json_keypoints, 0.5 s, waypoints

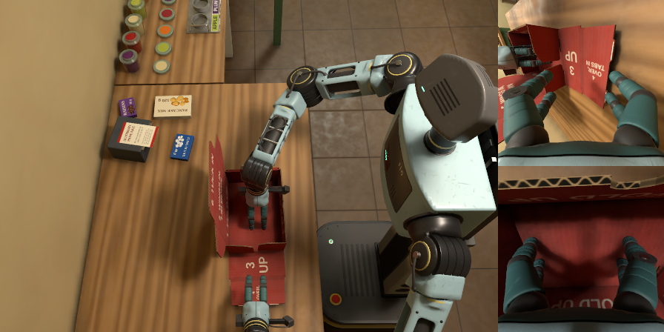R 448 -30 874, 1 0 -100, -1 100 0, 112, tips 19 -67 131, 19 66 131, -19 66 131, -19 -67 131. L 453 249 927, 0 -71 -71, 1 71 -71, 79, tips 18 48 131, 19 -47 131, -19 -48 131, -19 47 131. Base. Camera 439 514 2184, 2 -46 -89, -100 0 -3
{"right": {"points": [447.4, -30.8, 993.9, 448.9, -96.3, 873.7, 447.4, 35.4, 874.1], "thumb": [18.6, -67.4, 130.7], "index": [18.6, 66.2, 131.0], "middle": [-18.6, 65.9, 131.1], "ring": [-18.6, -67.2, 130.6]}, "left": {"points": [452.3, 333.6, 1011.4, 453.0, 283.7, 891.7, 452.4, 213.9, 961.3], "thumb": [18.4, 47.7, 131.3], "index": [18.6, -47.1, 131.1], "middle": [-18.6, -47.8, 130.9], "ring": [-18.6, 46.9, 130.8]}, "base": [0.0, 0.0, 0.000]}

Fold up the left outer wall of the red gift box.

{"right": {"points": [447.3, -31.8, 981.1, 448.2, -93.0, 861.1, 446.6, 29.2, 861.1], "thumb": [18.5, -64.4, 131.7], "index": [18.6, 66.1, 131.2], "middle": [-18.6, 66.0, 131.2], "ring": [-18.6, -63.8, 132.5]}, "left": {"points": [455.4, 331.6, 1004.8, 456.1, 282.4, 884.7, 455.8, 212.1, 954.1], "thumb": [18.4, 47.5, 131.4], "index": [18.6, -47.6, 131.1], "middle": [-18.6, -47.1, 130.2], "ring": [-18.6, 46.7, 130.8]}, "base": [0.2, 0.0, 0.000]}
